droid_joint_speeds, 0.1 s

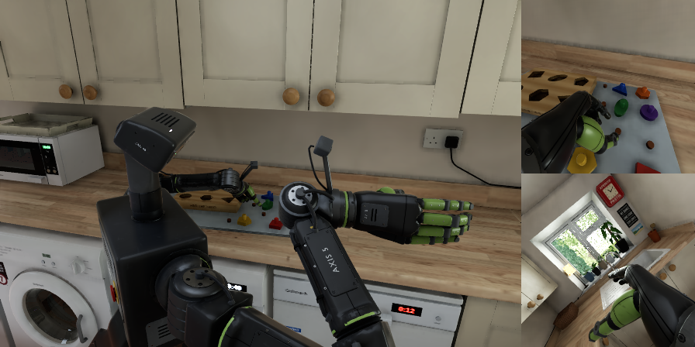R joints 82 70 -31 141 29 -115 134, 403 -376 420, 99 1 -14, 3 -99 14, 96, tips 15 -12 123, 21 106 124, 4 106 125, -13 107 122, -28 104 102. L joints 52 70 -51 120 31 -90 131, 519 390 82, 60 -15 -79, -23 -97 1, 17, tips 15 -25 124, 15 -70 126, 6 -43 74, -10 -40 66, -21 -39 60. Torso joints 404. Base. Camera -110 -678 665, 48 80 -35, 86 -52 0

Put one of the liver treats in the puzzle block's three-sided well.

[0.00, 0.00, 0.00, 0.00, 0.00, 0.00, 0.00, 0.00, 0.000, 0.000, 0.000, 0.000, 0.000, 0.000, 0.000, 0.000, 0.000, 0.000, 0.000, 0.000, 0.000, 0.000, 0.000, -0.18, -0.13, -0.12, -0.18, -0.33, 0.20, 0.09, 0.83, 0.000, 0.000, 0.000, 0.000, 0.000, 0.000, 0.000, 0.000, 0.000, 0.000, 0.000, 0.000, 0.000, 0.000, 0.000, 0.000, 0.000, 0.000, 0.00]
